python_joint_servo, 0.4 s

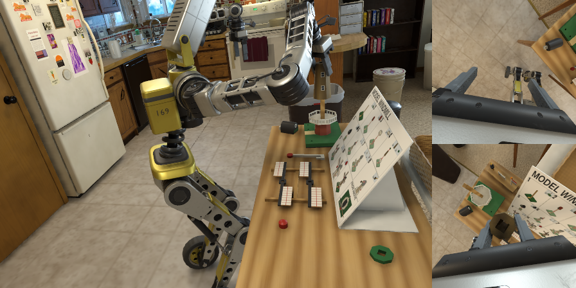R joints 106 53 -73 104 -87 96 34, 476 -219 342, 40 13 -91, 31 -95 0, 45. L joints -16 128 30 99 128 -93 26, 384 339 338, 0 0 -100, 0 -100 0, 110. Torso joints 347. Base. Camera -102 -1128 624, 17 88 -43, 95 -26 -16
right.servo_j([1.854, 0.926, -1.278, 1.809, -1.518, 1.673, 0.591])
right.gripper.move(0.045)
left.servo_j([-0.275, 2.239, 0.528, 1.732, 2.229, -1.620, 0.450])
left.gripper.move(0.110)
torso.move(0.347)
base.move(0.000, 0.000, 0.000)

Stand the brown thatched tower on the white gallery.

right.servo_j([1.867, 0.590, -1.319, 1.534, -1.608, 1.647, 0.647])
right.gripper.move(0.035)
left.servo_j([-0.275, 2.238, 0.528, 1.732, 2.229, -1.620, 0.449])
